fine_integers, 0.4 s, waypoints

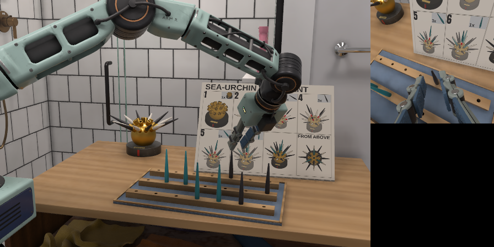R 501 -464 140, 58 37 -72, 54 -84 0, 26. Base. Camera -542 -535 425, 95 20 -22, 21 -98 0
50148,-46416,13988,-26230,-7779,-10544,2581,0,0,0

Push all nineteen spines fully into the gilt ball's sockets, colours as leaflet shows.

52453,-44927,6611,-26294,-7671,-10565,2582,-4,-2,0
